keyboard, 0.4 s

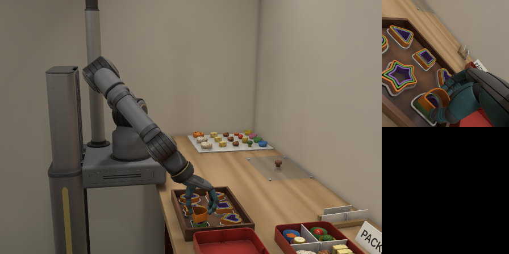R 31 483 1013, 0 100 0, 98 0 19, 37, tips 13 13 105, 18 63 105, 3 63 105. Base. Camera 547, 0 24 97, 100 -1 0

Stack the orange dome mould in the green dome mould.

> d1 f8 s1 q1 x15
